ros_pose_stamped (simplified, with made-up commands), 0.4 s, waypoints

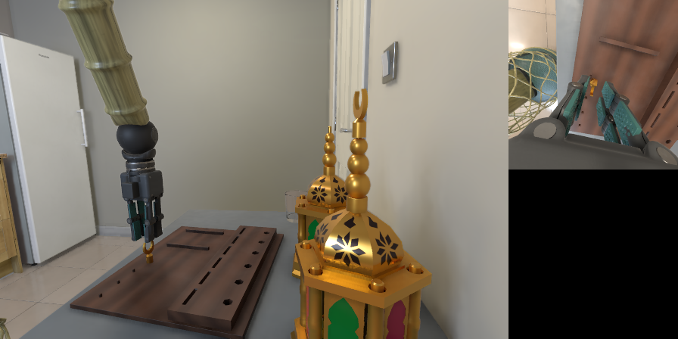R 550 -5 91, 0 0 -100, 82 -57 0, 26. Base. Camera 638 -674 334, 27 95 -16, 96 -28 -3
pose: {position: {x: 0.5501, y: -0.0052, z: 0.0906}, orientation: {x: -0.887, y: -0.462, z: 0.000, w: 0.002}}
gripper: {position: 0.0256}
base: {forward: 0.0000, left: 0.0000, turn_left: 0.000}

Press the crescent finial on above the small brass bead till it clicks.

pose: {position: {x: 0.5505, y: -0.0055, z: 0.0486}, orientation: {x: -0.887, y: -0.462, z: 0.001, w: 0.001}}
base: {forward: 0.0002, left: 0.0000, turn_left: 0.000}
